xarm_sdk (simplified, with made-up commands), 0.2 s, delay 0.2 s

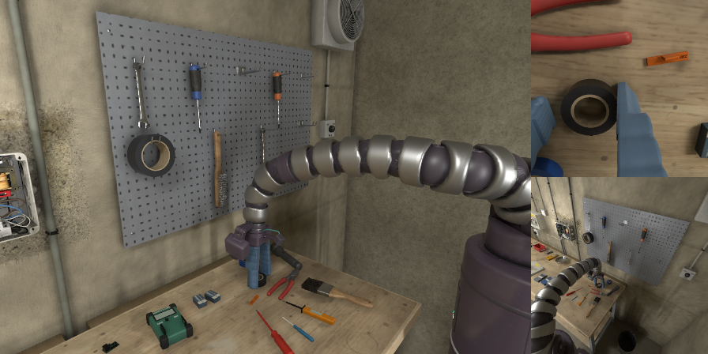R 670 233 14, -2 8 -100, -28 96 8, 77. Camera 21 874 595, 66 -71 -24, -73 -68 0
arm.set_servo_cartesian([669.8, 232.7, 14.1, 175.6, 0.4, -163.9])
arm.set_gripper_position(564)

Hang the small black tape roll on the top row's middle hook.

arm.set_servo_cartesian([670.0, 232.8, 14.2, 175.6, 0.4, -163.9])
arm.set_gripper_position(337)
